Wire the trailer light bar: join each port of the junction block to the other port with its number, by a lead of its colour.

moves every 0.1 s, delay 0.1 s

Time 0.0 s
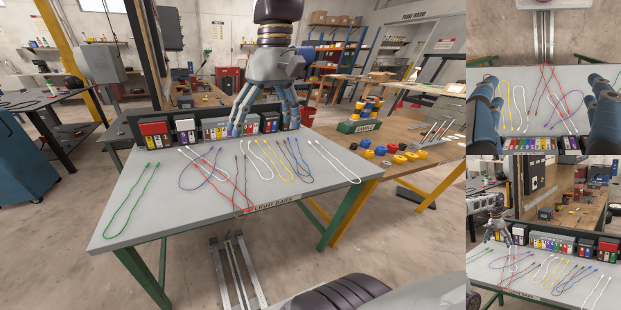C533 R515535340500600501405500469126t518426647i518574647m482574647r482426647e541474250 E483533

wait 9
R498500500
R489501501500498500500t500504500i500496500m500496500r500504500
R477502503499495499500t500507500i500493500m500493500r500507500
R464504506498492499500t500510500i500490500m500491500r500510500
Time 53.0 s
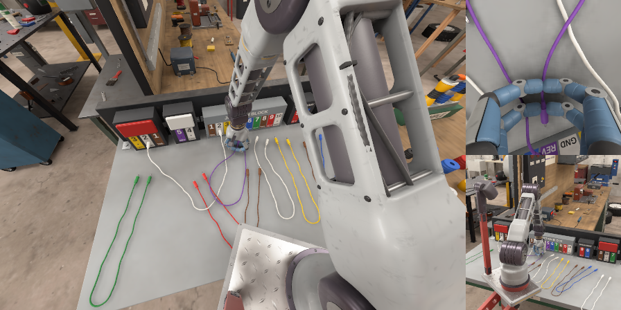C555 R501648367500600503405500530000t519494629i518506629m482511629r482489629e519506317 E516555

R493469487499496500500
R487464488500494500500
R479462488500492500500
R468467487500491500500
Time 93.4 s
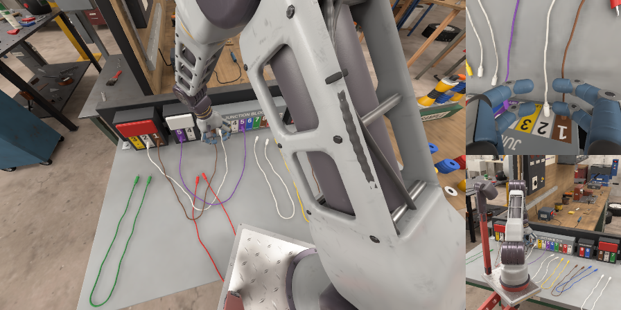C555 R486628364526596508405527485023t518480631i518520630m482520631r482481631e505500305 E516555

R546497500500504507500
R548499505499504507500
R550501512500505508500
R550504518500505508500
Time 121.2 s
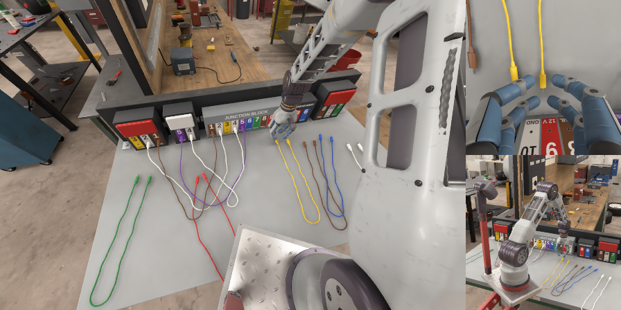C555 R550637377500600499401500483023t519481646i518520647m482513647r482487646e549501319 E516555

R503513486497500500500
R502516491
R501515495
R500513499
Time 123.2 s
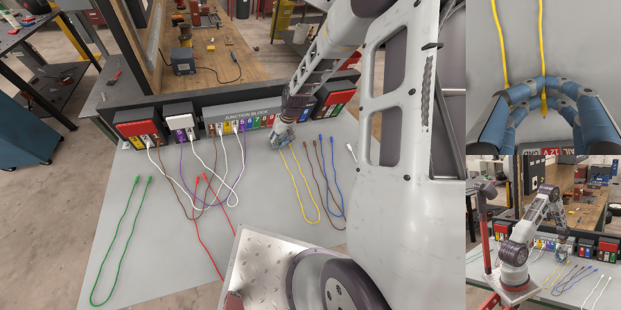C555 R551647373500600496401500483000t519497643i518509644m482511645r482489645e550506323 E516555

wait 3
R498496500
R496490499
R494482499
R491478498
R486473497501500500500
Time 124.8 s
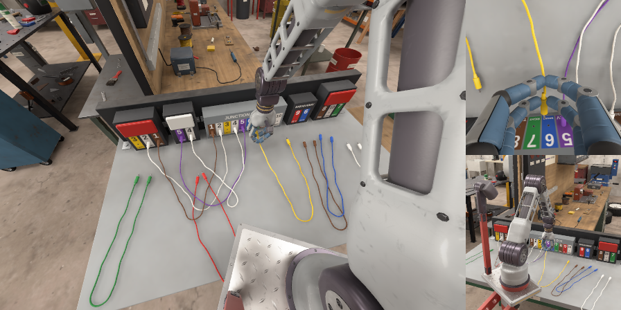C555 R518627364500600500402500482000t519497643i518509644m482511646r482489645e531492307 E516555

R450509490
R458515494501500500500
R468519497
R480520500501499501500
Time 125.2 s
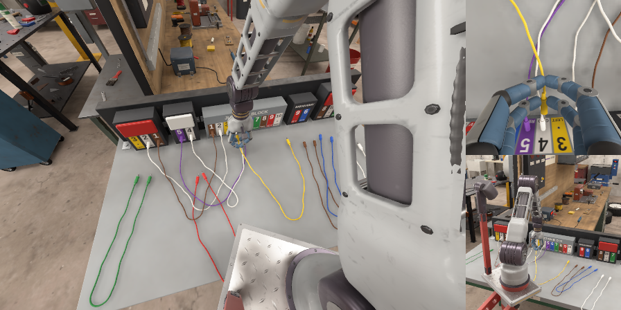C555 R499632361500600502402501481000t519497643i518509644m482511646r482489645e520495308 E516555

R488518502501499501500
R495510502
R498504501
hold
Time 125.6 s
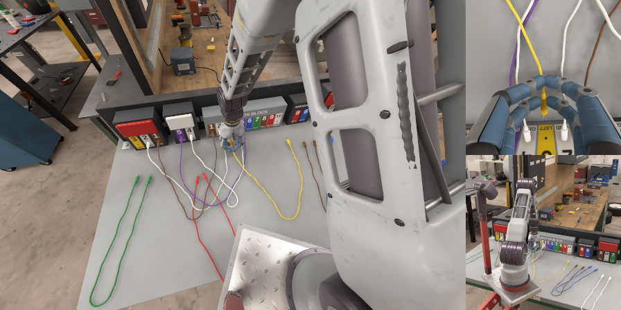C555 R495638361500600502402500480000t519497643i518509644m482511646r482489645e517499310 E516555

hold
hold
R498499510499500500500
R496498520497500500500
R495499525496500499500
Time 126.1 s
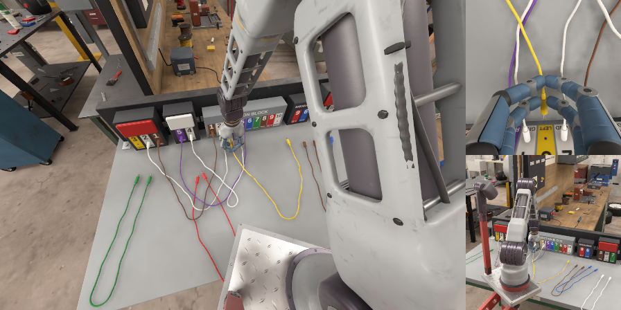C555 R494637364499600502402500480000t519497643i518509644m482511646r482489645e517501312 E516555

R495498524497500499500
R496499521
R497499517
R498500511
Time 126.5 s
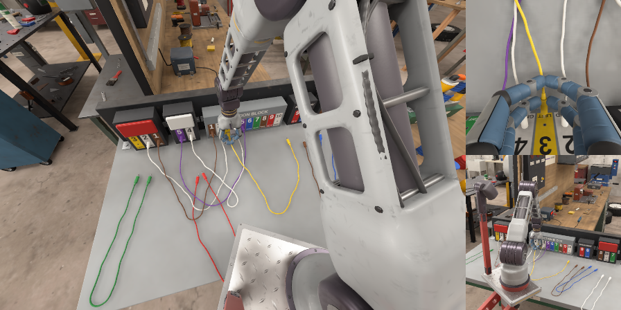C555 R492637372501600498402500480000t519497643i518509644m482511646r482489645e517505316 E516555

R499500508500500500500
R499500506
R499500505
R499500503
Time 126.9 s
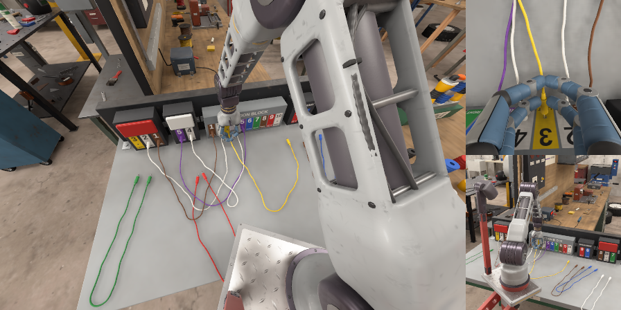C555 R492637375501600498402500480000t519497643i518509644m482511646r482489645e517506317 E516555

hold
hold
hold
R499500503
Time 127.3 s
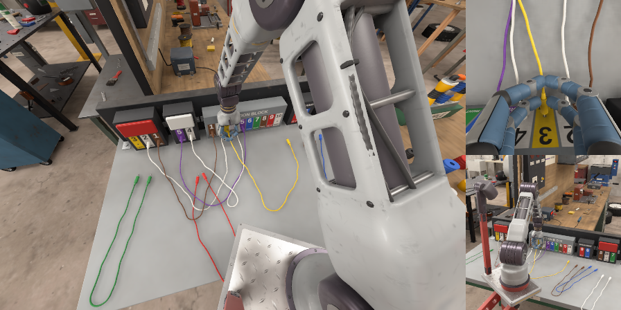C555 R492637376501600498402500480000t519497643i518509644m482511646r482489645e516507317 E516555

R499500504
R499499505
R499499504
hold
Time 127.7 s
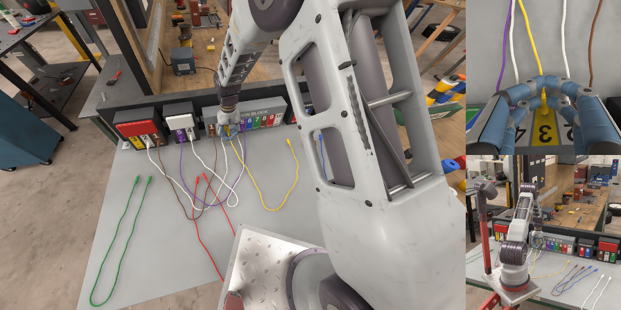C555 R491637377501600498402500480000t519497643i518509644m482511646r482489645e516507318 E516555

hold
hold
Rt500479504i500513503m500510500r500492500
Rt500479503m500508498r500491499
Ri500513502m500508498r500492498
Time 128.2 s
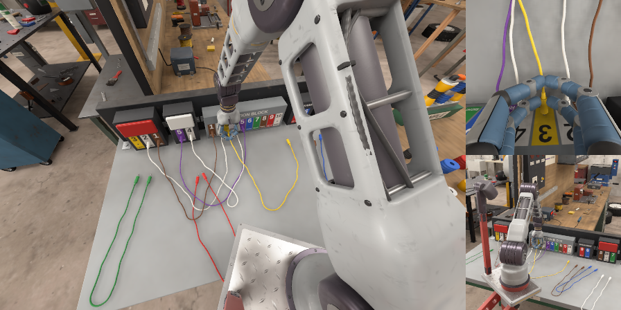C555 R491637378501600498402500480008t519488645i518512645m482514645r482487645e516508318 E516555

R500500500t500493500i500509501m500505500r500495500
Rm500501502r500500502
Rm500499502r500502502
hold
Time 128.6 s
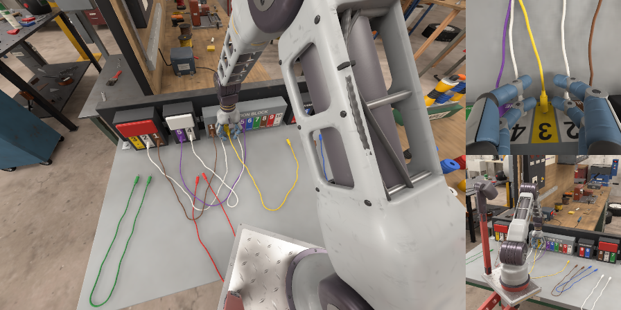C555 R491637378501600498402500480032t519476646i518524647m482520645r482481646e516508318 E516555

Rm500498501r500502501
hold
hold
R501501496
R501502492
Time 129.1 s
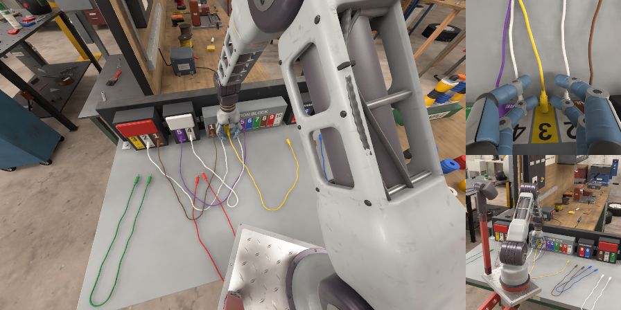C555 R491637378500600498402500480033t519475646i518524647m482518647r482483647e516507318 E516555

R501503490
R501503491
R501502494
hold
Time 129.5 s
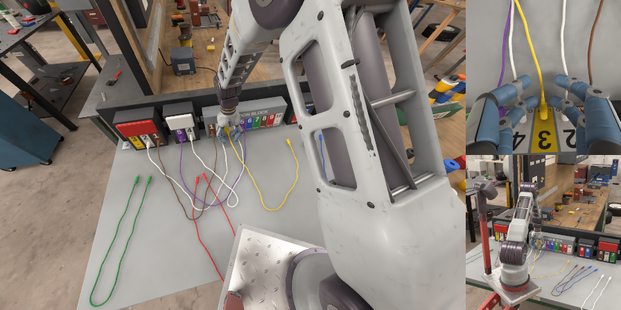C555 R492638374500600498402500480033t519475646i518524647m482518647r482483647e516506317 E516555

hold
Rm500492500r500509500
Rm500483493r500517493
Rm500483493r500517493
Rm500484492r500516492
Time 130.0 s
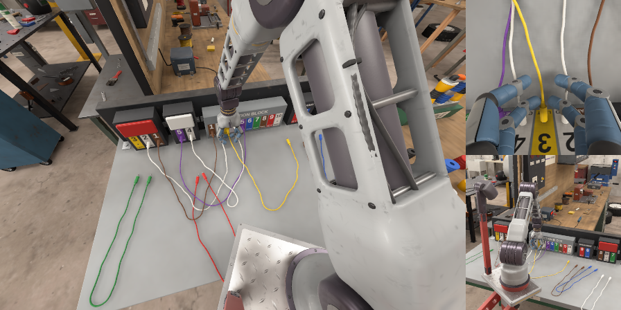C555 R492638374500600498402500480033t519475646i518524647m482510645r482492645e516506317 E516555

Rm500484492r500516492
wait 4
R500500503
R499500506
R498500509
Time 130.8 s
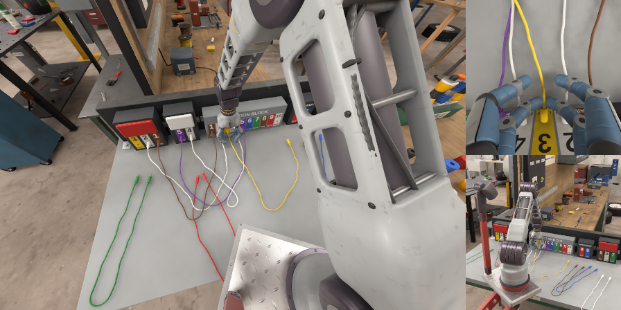C555 R492638374501600498402500480033t519476646i518524647m482509644r482492645e516507317 E516555

R497499510500500500500
R498499510
R498498509
R498498509
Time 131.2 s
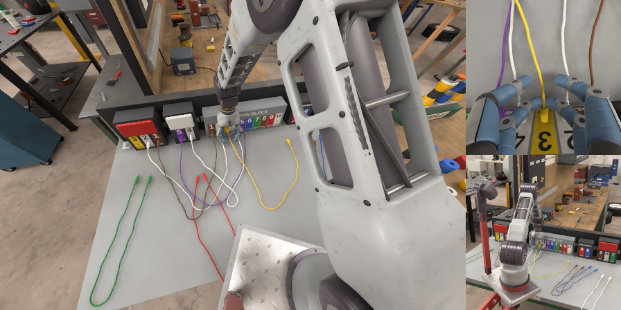C555 R492638376501600496402500480033t519476646i518524647m482509644r482492645e516508318 E516555

hold
hold
R497498507
R497497508
hold
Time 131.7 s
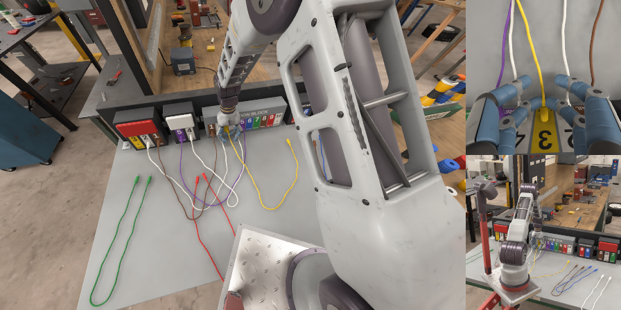C555 R491638376501600496402500480033t519476646i518524647m482509644r482491645e516508319 E516555

hold
R497498509
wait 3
R498497505
R499498501
R500498498
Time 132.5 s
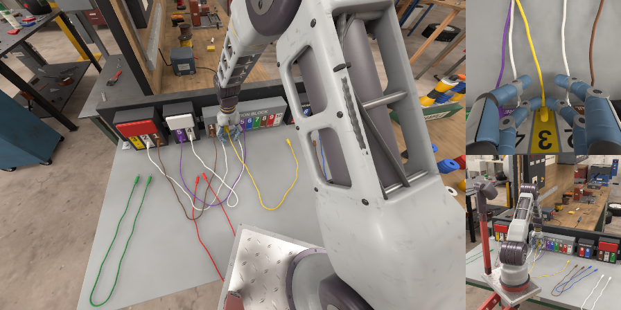C555 R492638376501600496402500480033t519476646i518524647m482509644r482491645e516508318 E516555

R500498497
R500499497
hold
Rm500486493
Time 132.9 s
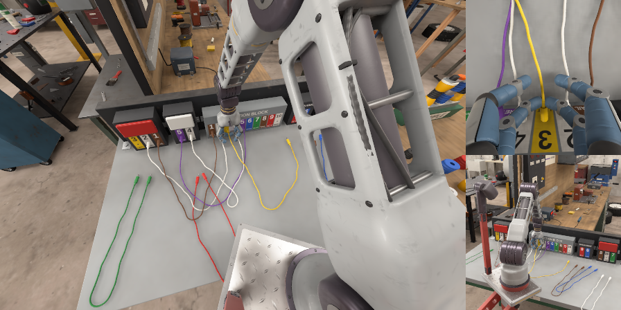C555 R492638375501600498402500480033t519476646i518524647m482509644r482491645e516507318 E516555

hold
Rm500487494
R500499499t500484496i500516495m500531503r500474502
Rt500488491i500513491m500535503r500465502
R499499500t500495487i500506487
R499500500t500505488i500497488r500480500
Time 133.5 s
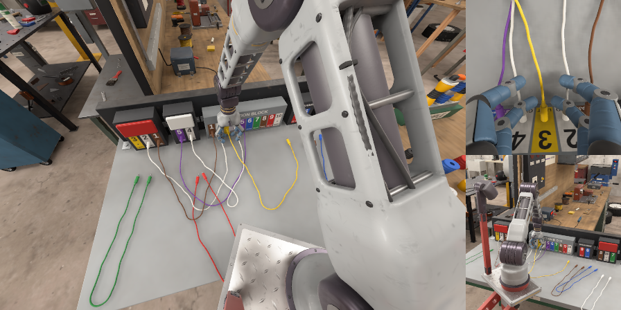C555 R492637375501600498402500480054t519464640i518534640m482525646r482474646e516507317 E516555

R500500500t500507493i500492492m500518501
R500497499i500491496
R500493498i500494499
R500488496i500495500
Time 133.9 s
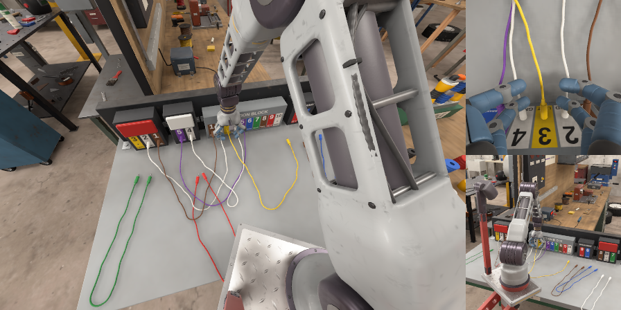C555 R492636375501600498402500480038t519472631i518526630m482528645r482470646e517505316 E516555

R500484494t500501500i500495501
R498482492t500503500i500495500
R494482487500498500500t500504500
R489487481500496500500
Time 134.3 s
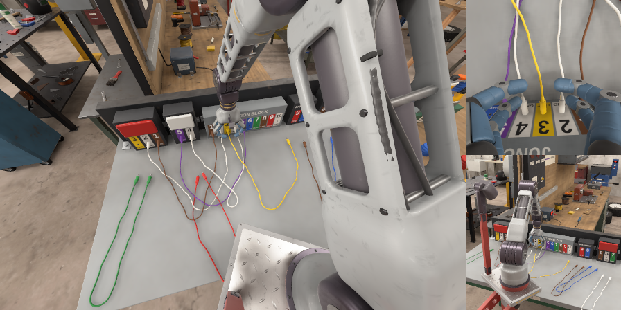C555 R491630373501600498402500480032t519473631i518521631m482543647r482456647e517502313 E516555

R484494475501494500500
R479499471501493500500
R476501468501492501500
R474501465501492501500
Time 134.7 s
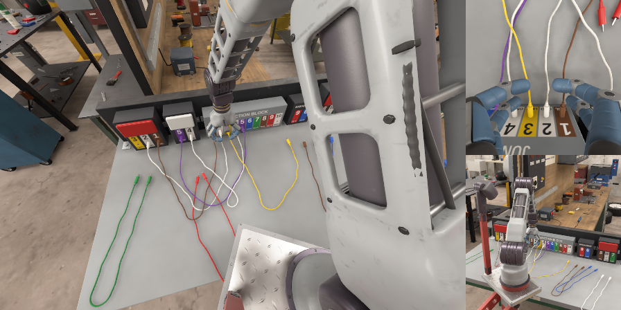C555 R485627363501600499404500473027t519476631i518519630m482543647r482456647e515497307 E516555

R473502462501491501500t500496502m500499500r500501500
R470503460501490500500t500495504i500492497m500486499r500514499
R471505461501490500500t500490503i500500501m500499498r500501498
R474506464501491501500t500496498i500501501m500499494r500502494
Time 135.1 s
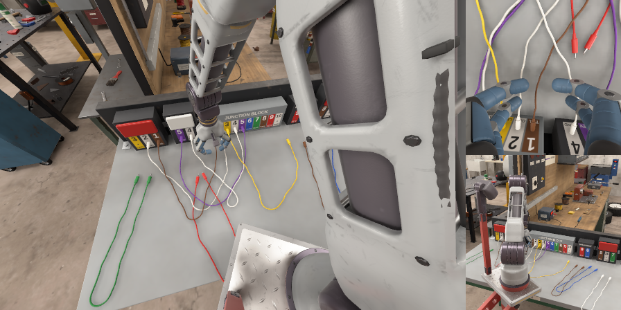C555 R474628348500600501408500461029t519473633i518518630m482540647r482459647e508493299 E516555

R479506470500493501500t500502496i500504501m500499489r500501489
R483506478500495501500t500508497m500494486r500506486
R489505486500497500500m500491490r500509490
Rm500491495r500509495
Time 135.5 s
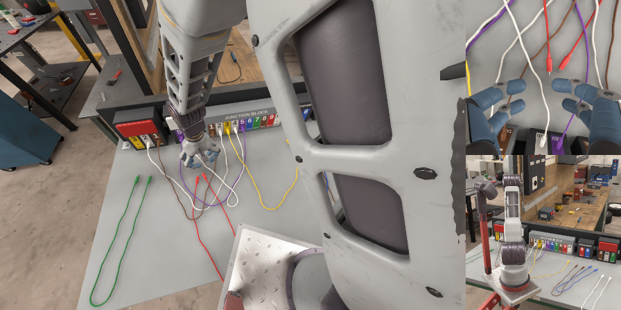C555 R465631335499600502413500451029t519474630i518519630m482533633r482467633e502493293 E516555

R499501498t500502500m500490498r500510498
Rt500503500m500495499r500505499
Rt500505500m500495500r500505500
Rt500503500m500495500r500505500
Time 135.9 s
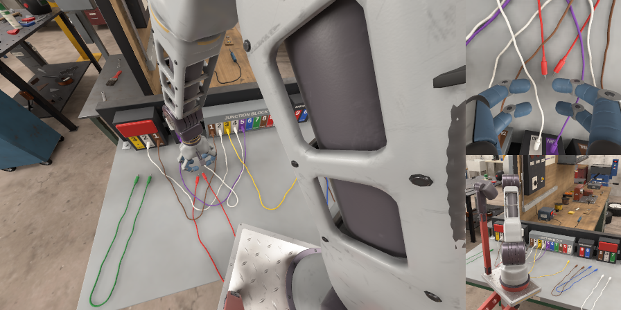C555 R464631334499600502413500451027t519477630i518519630m482524630r482476630e501493292 E516555

Rt500502500
Rt500503498i500491496m500491496r500509496
R502502497498498499500t500499500i500499500m500499500r500501500
R506506491495493496500t500502501i500498501m500498501r500502501
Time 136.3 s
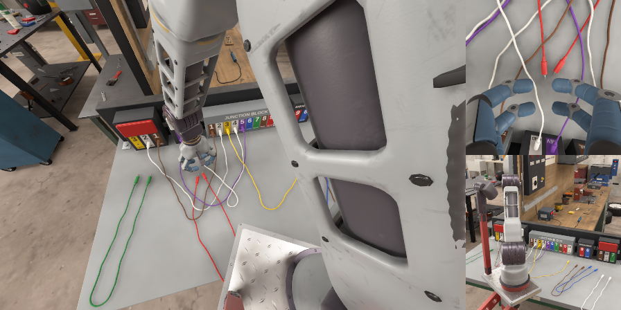C555 R464631334499600502413500450018t519481630i518516629m482517629r482483629e501493293 E516555

R509511486491490493500t500503501m500499502r500501502
R511513482489488492500t500501500i500499500m500499500r500501500
R512515482488487491500t500507497i500488495m500489495r500511495
R512516482489487491500t500501500i500499500m500499500r500501500
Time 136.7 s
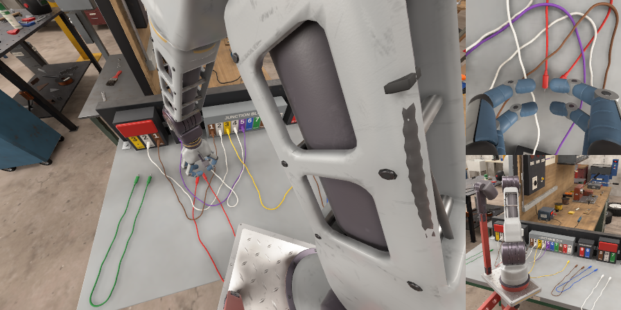C555 R468635329508599492420501440017t519483631i518516630m482516630r482484630e499496295 E516555

R509519485489488491500t500502499i500497499m500497499r500503499
R506520490490489492500t500499502i500505503m500504503r500496503
R503520495492492494500
R501517498
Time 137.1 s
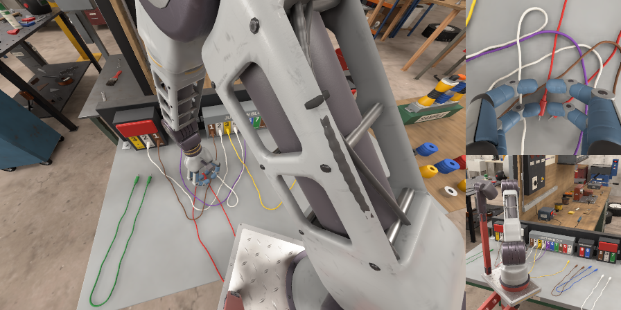C555 R472643322524595479433500426011t519485630i518513630m482513630r482487630e491506300 E516555

R500514499i500502500
R500511499m500501500r500499500
R500508500
hold
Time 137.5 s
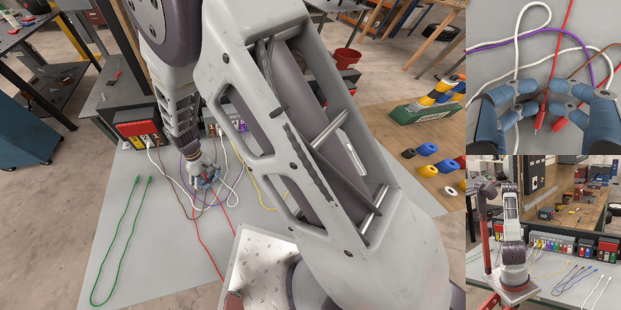C555 R472648322525594477434500425014t519485631i518515631m482515631r482485631e490509302 E516555

hold
hold
Rt500502499i500499500m500499500r500501500
Rt500505499i500495500m500495500r500505500
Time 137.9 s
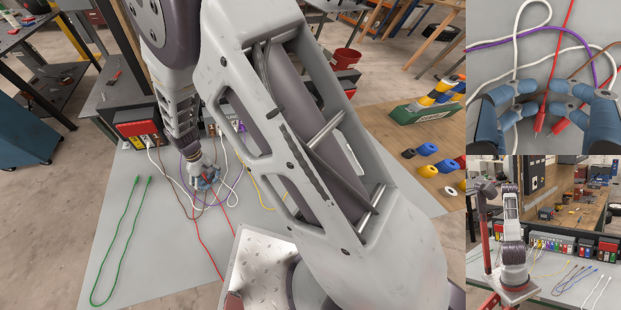C555 R472649322525594477434500425014t519485631i518515630m482515631r482485631e489509302 E516555

hold
R500500500500499500500t500504500i500495500m500495500r500505500
Rt500503500i500495500m500495500r500505500
Rt500503500i500495500m500495500r500505500
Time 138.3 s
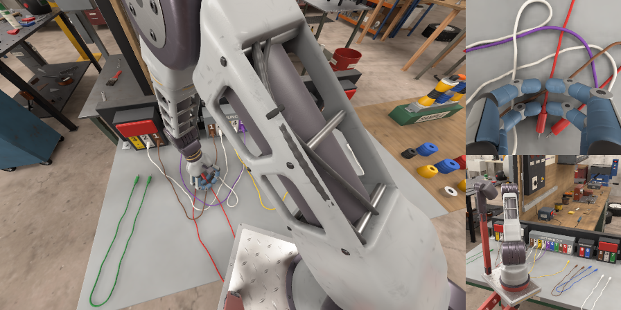C555 R472649322525594477434500425003t519491630i518510631m482510631r482490631e489509302 E516555

Rt500503500i500495500m500500499r500500499
Rt500504500i500495500m500501499r500499499
R500500500i500495500
R498496502t500504500i500494499
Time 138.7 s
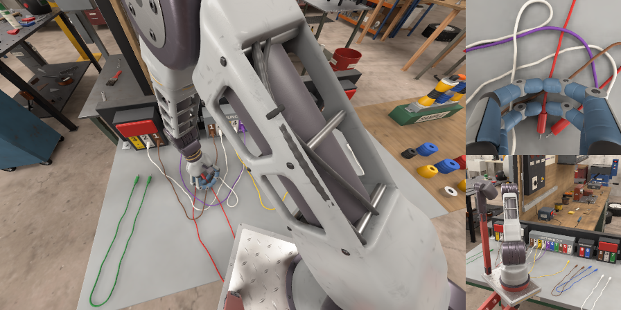C555 R472649322525594477434500425000t519494631i518506632m482510631r482489630e489509302 E516555

R495492505t500505499
R489492510500502500500t500506499
R483494515500504500500t499502498i500496497m500499500r500501500
R477498521500506500500t499505496i500491494m500494498r500506498
